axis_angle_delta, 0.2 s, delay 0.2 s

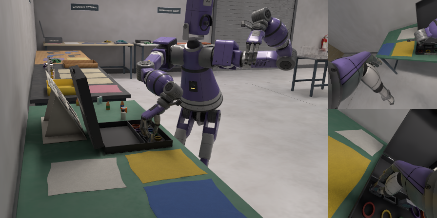R 631 6 53, 5 1 -100, 66 -75 3, 7, tips 15 33 125, 25 55 126, 5 57 125, -10 43 56. L 351 364 383, 0 0 -100, -100 0 0, 96, tips 15 12 123, 21 -106 124, 4 -106 125, -13 -107 122. Base. Camera 1854 599 556, -88 -38 -27, -41 91 3

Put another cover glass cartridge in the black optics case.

right position: 0.0 -0.2 0.3; rotation: -0.72 0.69 0.07 0.1; gripper: 0.0; thumb: 0.4 1.5 -0.4; index: -0.3 -0.9 -0.3; middle: 0.0 -0.6 -0.3; ring: 0.0 0.0 0.0
left position: 0.0 0.0 0.0
base: 0.0 0.0 0.0
